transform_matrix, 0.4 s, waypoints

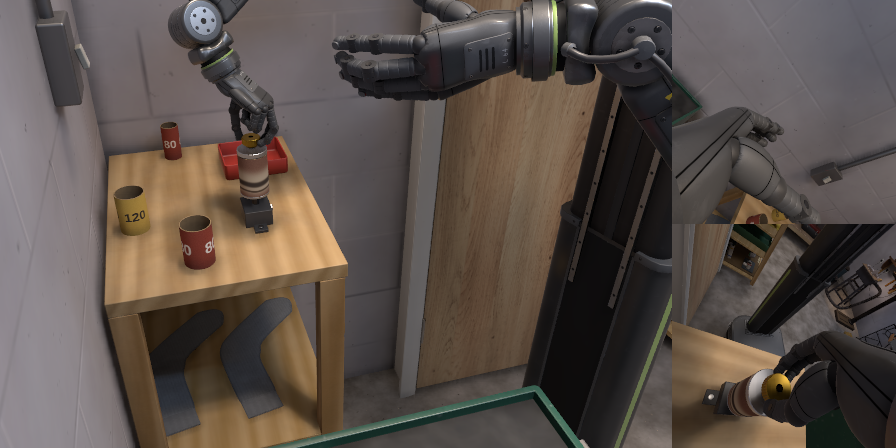R 414 -395 1024, 10 -9 -99, -75 64 -14, 26, tips 13 20 105, 20 58 106, 6 58 106, -8 36 47, -18 35 43. L 477 57 1325, 17 -98 2, -95 -16 28, 81, tips 13 10 103, 18 -89 104, 3 -89 105, -11 -90 102, -24 -88 86. Base. Camera 811 509 1474, -45 -71 -54, -85 53 0
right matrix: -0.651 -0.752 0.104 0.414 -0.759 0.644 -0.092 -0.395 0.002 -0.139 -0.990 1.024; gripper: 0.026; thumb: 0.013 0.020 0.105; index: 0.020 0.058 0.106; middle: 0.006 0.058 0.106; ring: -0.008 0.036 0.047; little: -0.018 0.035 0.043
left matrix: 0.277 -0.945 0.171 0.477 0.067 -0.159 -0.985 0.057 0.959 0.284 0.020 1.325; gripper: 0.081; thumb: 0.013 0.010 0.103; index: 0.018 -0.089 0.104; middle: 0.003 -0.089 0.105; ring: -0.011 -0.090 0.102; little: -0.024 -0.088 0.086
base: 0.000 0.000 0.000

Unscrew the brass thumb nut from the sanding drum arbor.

right matrix: -0.866 -0.495 0.066 0.415 -0.499 0.858 -0.119 -0.394 0.003 -0.136 -0.991 1.024; gripper: 0.032; thumb: 0.013 0.017 0.105; index: 0.020 0.061 0.105; middle: 0.006 0.061 0.106; ring: -0.009 0.035 0.047
left matrix: 0.277 -0.946 0.171 0.478 0.068 -0.159 -0.985 0.057 0.959 0.284 0.020 1.325
